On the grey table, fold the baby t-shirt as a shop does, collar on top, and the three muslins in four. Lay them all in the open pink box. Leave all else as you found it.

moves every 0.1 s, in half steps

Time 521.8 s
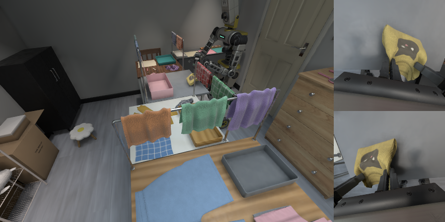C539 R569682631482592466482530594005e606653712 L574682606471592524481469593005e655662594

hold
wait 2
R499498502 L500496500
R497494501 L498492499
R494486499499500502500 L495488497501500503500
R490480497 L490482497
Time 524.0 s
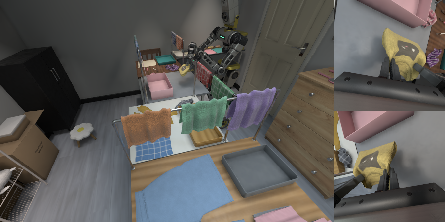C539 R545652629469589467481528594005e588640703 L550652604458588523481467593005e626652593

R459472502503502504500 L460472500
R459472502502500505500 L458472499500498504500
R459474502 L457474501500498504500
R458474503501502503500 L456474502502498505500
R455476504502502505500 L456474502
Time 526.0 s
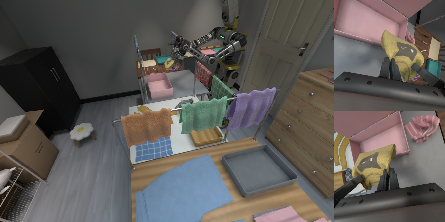C539 R506635631461588472481522596005e574615694 L511635606450583526482461590005e600627594

hold
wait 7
Re503504495
Re510514480
Re518522469
Re521522463
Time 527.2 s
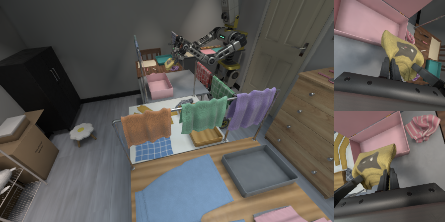C539 R506635631462588471481523595005e576618690 L511635606450583526482461590005e600627594

Re521518463
Re521514463
Re522512462
hold
hold
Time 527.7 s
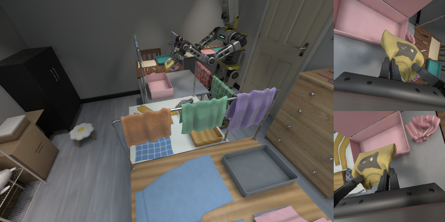C539 R506635631461588472481522596005e581621681 L511635606450583526482461590005e600627594

hold
hold
hold
B505500500
B516500500
B530500500
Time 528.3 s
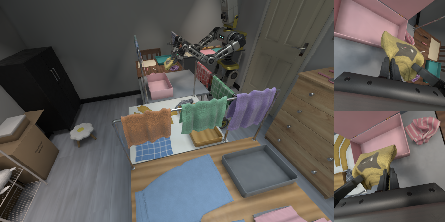C539 R502634630461588472481522596005e578621680 L507634605450583526482461590005e597627593

B543500500
B552500501
B556500501
B556500500
B552500500
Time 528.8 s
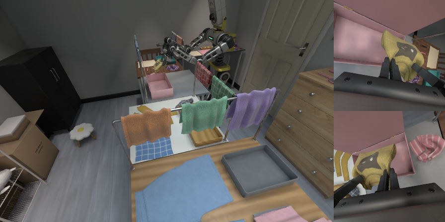C539 R473635624461588472481522596005e550621674 L478635599450583526482461590005e570627588

B543500501
L503498499 B531500501
B516500500
hold
hold
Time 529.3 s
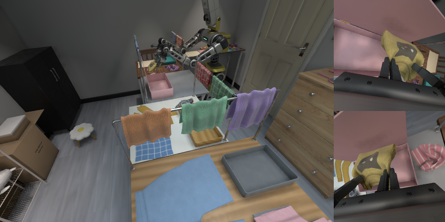C539 R462635622462588472481522596005e536621671 L467635597450583526482461590005e556627585

hold
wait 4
R500500500 L500500500
hold
hold
hold
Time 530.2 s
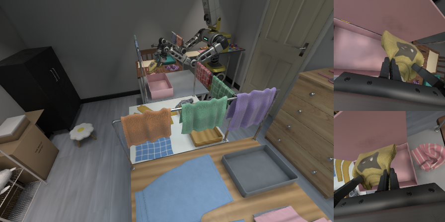C539 R462635622461588472481522596005e536621671 L467635597450583526482461590005e556627585

hold
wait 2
R500508500e500508500 L500508500e500508500
R500522500e500522500 L500522500e500522500
R499538502e500536500 L500538500e500536500
R499548502e502544501 L499548497e503544499
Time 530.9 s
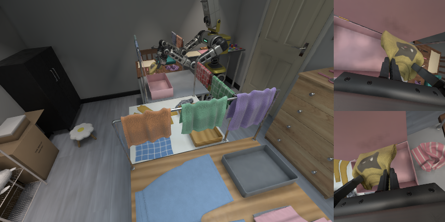C539 R462641622462588472481522596005e537626671 L467641597450583526482461590005e556631585

R500548500e502544501 L501548498e503544499
R500542500e502542501 L501542498e502542501
R499538502e499540502 L500538500e500540500
R499532502e497536501 L500534500e498536499
R500518500e496526498 L498520499e496526500
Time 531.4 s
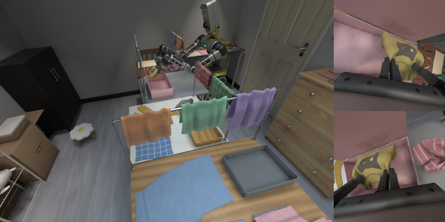C539 R462652622461588472481522596005e537637672 L467652597450583526482461590005e557643585

hold
hold
hold
hold
hold
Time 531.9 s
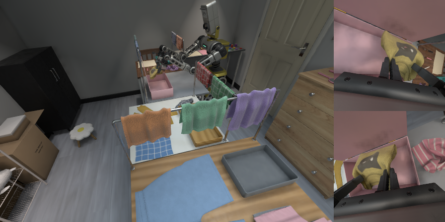C539 R462652621461588472481522596005e536639671 L467652597450583526482461590005e556644585

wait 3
L501500498
R499502502
R500506500 L501504498
R500510500503500499500 L501510498501500498500
R501516498 L502516496503500499500
R502522496505498498500 L503524495504500497500
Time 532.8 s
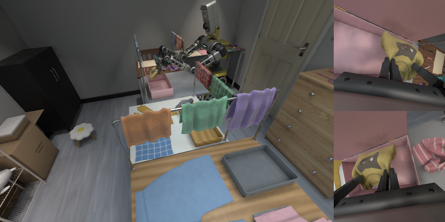C539 R462654621462588473481521596005e537639671 L467654596451583527482460590005e557645585

R503532495506498496500 L504530493504500497500
R503534495506498496500 L504534493505500498500
R504536496506498496500 L505534494506502496500
R504536496506498496500 L505536494504502496500
R504536496506498496500 L504536496504500496500
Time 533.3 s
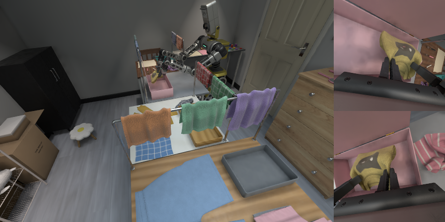C539 R463664620466591477479516596005e538640670 L469664595454583531482457588005e559648584

R504536496506498496500 L504536496504500496500
R504536497506500496500 L504536496504502496500
R505538498507500495500 L506536496504502496500
R504536500505498494500 L506536496504502496500
R504534500504498496500 L505536498504502496500
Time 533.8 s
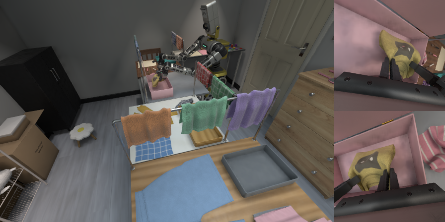C539 R464674619470594482479512597005e538640669 L470674594458583536481453586005e561651583

R506536501505498494500 L507536499503502495500
R507538499505498494500 L507536499503502495500
R507536499505500494500 L507536499504502496500
R509534500505500494500 L508536497504504493500
R508534502505498494500 L507534499504504493500
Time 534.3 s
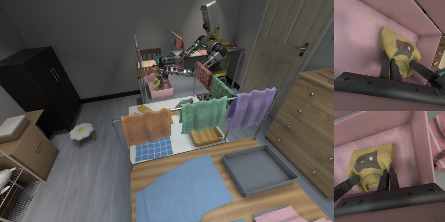C539 R466684619476596486478509597005e539639667 L472684594464584540481451585005e562652582

R506534501505498494500 L506532501503502495500
R506528501505500494500 L507528499503502495500
R506520501504500496500 L507522499502502496500
R504512502502500496500 L504512500501502498500
R502508501 L502508501
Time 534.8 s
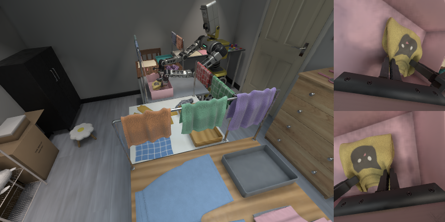C539 R468691619481598489478506597005e538636665 L474691594468585543481450585005e562652582

L498502499501500498500
hold
hold
hold
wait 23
R500500500500500500525 L501500498500500500525
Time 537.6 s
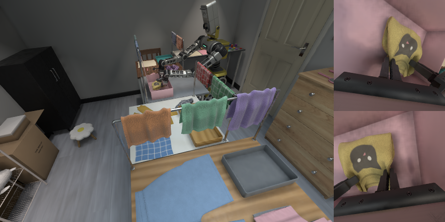C539 R468691619481598489478506597005e538636665 L474691594469585543481450584005e562651582

hold
hold
R500500500
R500498500
R500494500 L501498498
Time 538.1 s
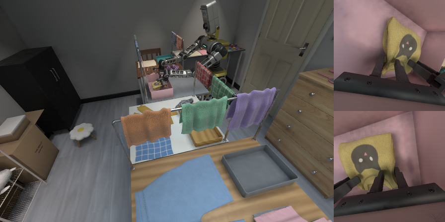C539 R468691619481598489478506597030e538636665 L474691594469585543481450584030e562651581

R499490502 L502492496
R501486503 L502488492
R501484503 L502486492
R501484503 L504484493
R502482505 L503482495
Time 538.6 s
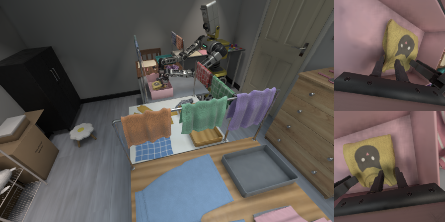C539 R468687620481598489478506597030e538637666 L474687592469585543481450584030e562651580

R504484506 L504482496
R503486504 L504482497
R501490503 L503488499
R501494503 L502492501
hold
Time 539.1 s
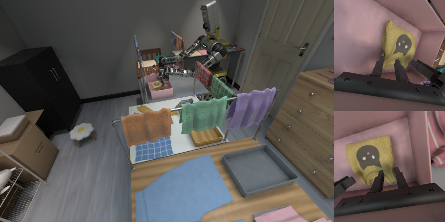C539 R469684621481598489478506597030e538638667 L475684591469585543481450584030e562652580

hold
R500500500 L500500500
hold
R500496500 L500496500
R500484500e500484500 L500486500e502488501
R500468500e500466500 L500470500e502470501
R500456500e498456499 L502456501e500458500
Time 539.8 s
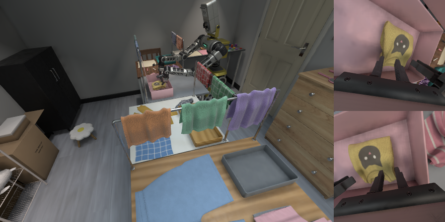C539 R469680621481598489478506597030e538635667 L475680591469585543481450584030e562648580

R500450500e498454499 L500448500e500456500
R500452500e498456499 L500452500e500458500
R500456500e500458500 L500456500e500460500
R500460500e500460500 L500460500e500462500
R500464500e500462500 L500464500e500462500
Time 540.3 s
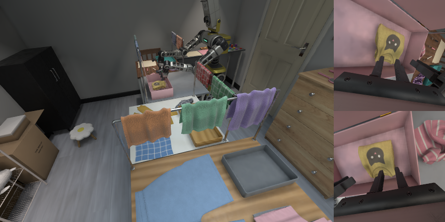C539 R469667621481598489478506597030e538623667 L475667592469585543481450584030e562636580

R500470500e500462500 L500472500e502464501
R500484500e502472501 L500484500e504474500
hold
hold
R500500500
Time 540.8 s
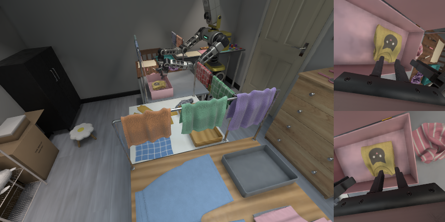C539 R469663621481598489478506597030e538617667 L475663592469585543481450584030e562631580

hold
hold
B505500500
B516500500
hold
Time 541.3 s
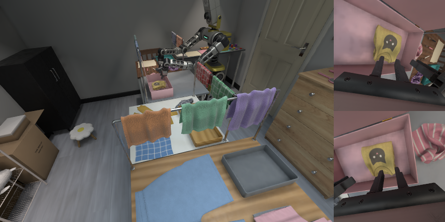C539 R469663621481598489478506597030e538618667 L475663591469585543481450584030e561631580

hold
hold
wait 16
B498500500
hold
L500504500
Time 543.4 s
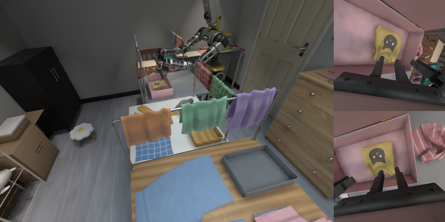C539 R469663621481598489478506597030e538617667 L475663592469585543481450584030e562631580

B500500500
L498502499
hold
R498502499
hold
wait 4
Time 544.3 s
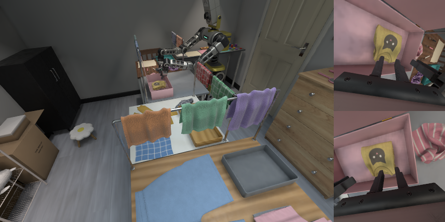C539 R469663621481598489478506597030e538617667 L475663592469585543481450584030e562631580

hold
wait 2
B500500508
B500500521
R501500498 L501500498 B500500529
B500500523
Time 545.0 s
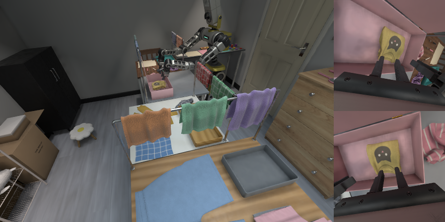C539 R470663615481598489474506596030e537617664 L478663586467585542478450584030e564631578

B500500492
L498502499 B500500483
B500500485
hold
hold
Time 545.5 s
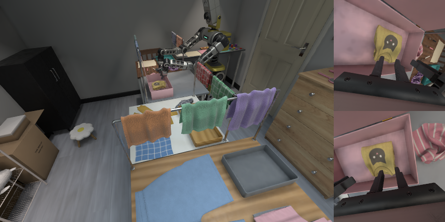C539 R468663620481598489478507597030e538617667 L475663591469585543480450584030e562631580

hold
hold
R500500500
hold
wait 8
L498498499
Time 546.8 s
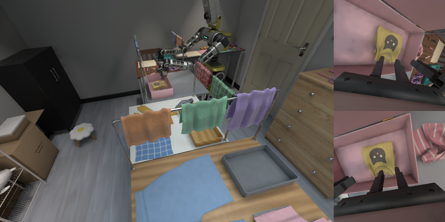C539 R469663620481598489478506597030e538617667 L475663591469585543480450584030e562631580

L485484495498498508500
L453448483494494529500e495494506
L419396466489490553500e488488514
L398344444484482572500e484480519
L399300415477474585500e481476520
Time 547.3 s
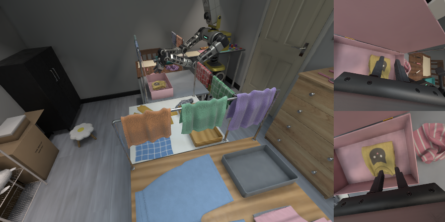C539 R469663620481598489478506597030e538617667 L456636581431566530493453588030e559628582

L423272391471466588500e480474521
L459266378468460585500e482476522
L496288379469458574500e486478522
L522330395475462559500e490482520
L527386424483472538500e493488514
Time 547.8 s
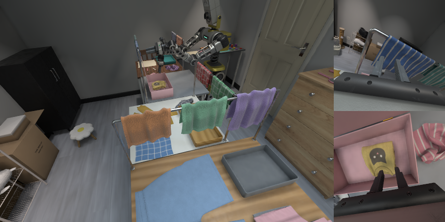C539 R469663620481598489478506597030e538617667 L452581551401509488486473595030e555621587

L517444462492484521500e496494507
L504484488
hold
L500502500
hold
R500498500500500500495
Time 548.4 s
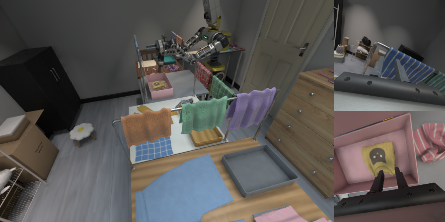C539 R469663620481598489478506597030e538617667 L453577548401503484484474595030e554620588

R500496500499500502500
R498490499500500504500
R498484499501500507500
R497474496499498511500
R496468496500498513500
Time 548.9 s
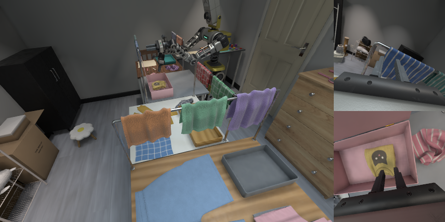C539 R468658620475596489477505597025e539620667 L453577548401503484484474595030e554620588

R496462496501498516500
R494456495499498520500
R492450494497498523500
R490446493497500523500
R488442492497500523500
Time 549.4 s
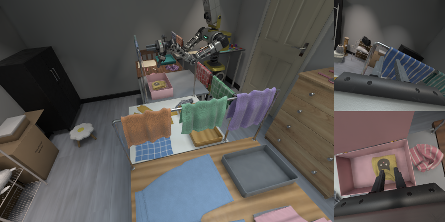C539 R466645618456589487475502597025e540623669 L453577548401503484484474595030e554620588

R487442491496498525500
R487444491495498524500
R487444491495500524500
R485444490496500525500
R485446490496500525500
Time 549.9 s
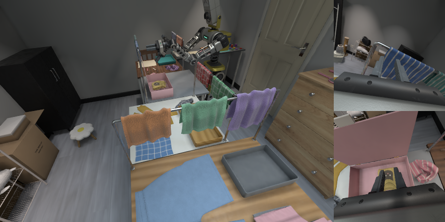C539 R462629615436575483474500596025e540624670 L453577548401503484484474595030e554620588

R485444490495500524500
R485444490493500523500
R483446489493500523500
R481446488493500523500
R481446488490500524500
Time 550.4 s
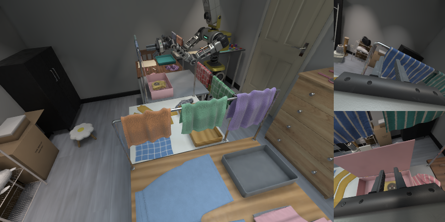C539 R458614612421558478474501596025e539622670 L453577548401503484484474595030e554620588

R481446488488500523500
R479446487488500523500
R479446485486500522500
R478448486485500521500
R478448486483502520500
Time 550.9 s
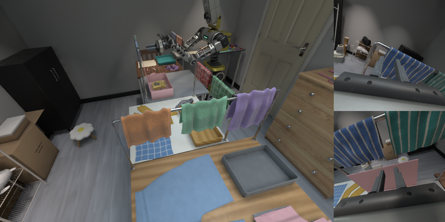C539 R452599609411537472473508596025e538620670 L453577548401503484484474595030e554620588

R476448486482502522500
R474448485482500522500
R474450485483500520500
R475452487483500520500
R477458488484502519500
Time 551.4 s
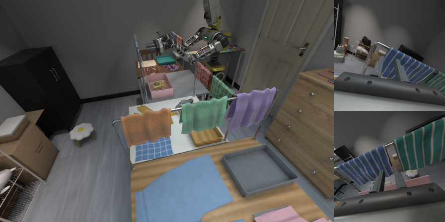C539 R445585604406513469471519594025e537617667 L453577548401503484484474595030e554620588

R481462488486502515500
R485470490487500512500
R486476493490500511500
R489482495492500507500
R493490496496500504500
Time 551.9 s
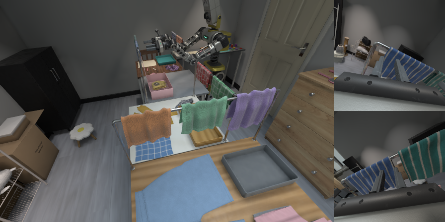C539 R441578602405501468470525592025e537613665 L453577548401503484484474595030e554620588

R496494498498500504500
hold
hold
hold
R496500498498500499500 L496500500500500500496
R492500498496500498500e494492504 L491500500
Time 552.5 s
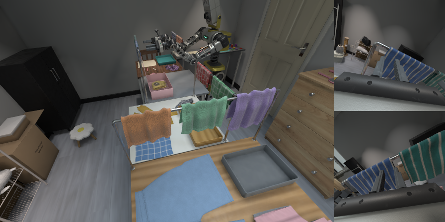C539 R440577602405500468469527591025e537612664 L453577548401503484484474595026e554620588

R484500496496500498500e492484507 L486500497502500501500
R478500495494498499500e489478504 L479502496504500502500
R476498495494498499500e491474500 L477500497505500503500
R475500496495498497500e490472497 L477500497
R476498495495500497500e496470496 L477500497502500501500
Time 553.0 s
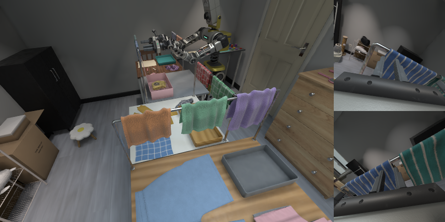C539 R434577600406500467469532590025e534606665 L447577547401502484484471594026e553617587

R476500495496500498500 L475500496502500501500
R475500492 L475502496502500501500
R475500492498500499500 L478500495502500501500
R477498493 L477500497
R478500495 L479500498
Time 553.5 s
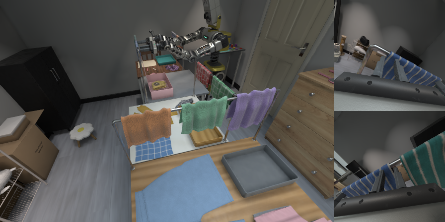C539 R427577598406500467469534589025e533595661 L440577546401502484484469594026e551612584

R484500496 L483500498
R490500497 L490500497
R492500498 L495500497
R492500498500498500500
hold
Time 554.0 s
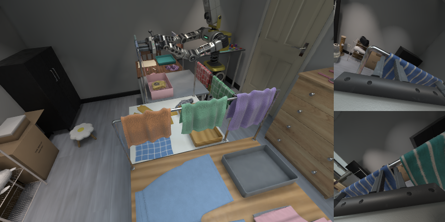C539 R426577598405500467470534589025e534589659 L439577546401502484484469594026e550609583

hold
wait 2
L494506499
L492510498
L493508496
hold
